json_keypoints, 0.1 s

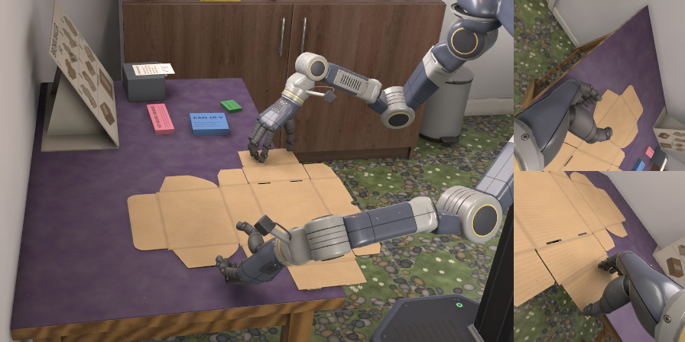R 544 -242 17, 1 1 -100, 88 47 1, 86, tips 14 -4 125, 21 96 127, 4 98 125, -13 98 122, -27 95 107. L 742 216 80, 29 -94 -17, -49 -30 82, 59, tips 15 -10 124, 21 -84 125, 4 -85 125, -12 -85 122, -27 -87 109. Base. Camera 968 1250 876, -21 -83 -51, -98 21 7
{"right": {"points": [543.4, -242.5, 136.6, 497.4, -266.6, 16.2, 591.0, -217.0, 17.1], "thumb": [14.5, -3.8, 124.6], "index": [20.8, 96.2, 127.0], "middle": [3.8, 98.2, 124.8], "ring": [-12.6, 98.2, 121.6], "little": [-27.3, 95.2, 106.9]}, "left": {"points": [707.5, 329.2, 101.0, 722.9, 204.3, 112.5, 761.7, 228.2, 47.7], "thumb": [15.2, -9.9, 124.0], "index": [20.8, -83.9, 125.1], "middle": [4.1, -84.5, 125.1], "ring": [-12.5, -84.9, 121.9], "little": [-27.3, -86.6, 109.0]}, "base": [0.0, 0.0, 0.000]}

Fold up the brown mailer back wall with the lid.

{"right": {"points": [536.0, -242.3, 134.0, 488.2, -267.1, 13.9, 583.9, -216.3, 14.2], "thumb": [14.5, -4.1, 124.5], "index": [21.8, 101.2, 124.0], "middle": [4.1, 97.0, 125.1], "little": [-28.0, 97.5, 105.5]}, "left": {"points": [707.8, 329.0, 100.9, 723.2, 204.1, 112.5, 762.0, 228.1, 47.6], "thumb": [15.4, -9.6, 124.0], "index": [20.8, -83.8, 125.1], "middle": [4.0, -84.0, 125.0], "ring": [-12.5, -84.7, 121.9], "little": [-27.2, -87.3, 109.1]}, "base": [0.1, 0.1, 0.000]}
